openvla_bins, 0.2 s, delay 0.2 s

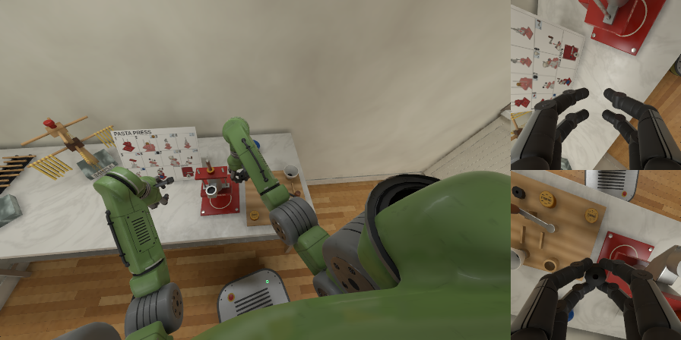R -58 27 729, 0 59 81, -91 33 -24, 8, tips 19 -12 146, 18 12 146, -18 7 146, -18 -8 145. L -367 88 652, -17 19 97, 39 91 -12, 21, tips 18 19 147, 18 -18 146, -18 -18 146, -18 18 146. Base. Camera 839, 0 -59 -81

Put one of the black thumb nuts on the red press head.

104 104 116 128 114 109 0 128 128 128 128 128 128 128 128 128 128 128 128 128 128 128 128 128 128 43 128 128 128 128 128 128 128 128 128 128 128 128 128 128 128
